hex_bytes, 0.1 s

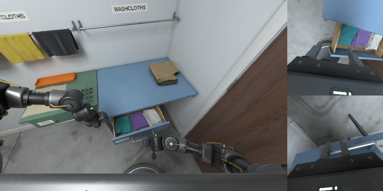R 35 803 240, -18 91 36, -95 -7 -31, 29. L -258 641 293, 15 97 17, 93 -19 30, 81. Base. Head 0 50. Camera 1503, 0 77 64, 100 0 0

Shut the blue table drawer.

7897FF835800800800BC0800800800800800800438800800800800800
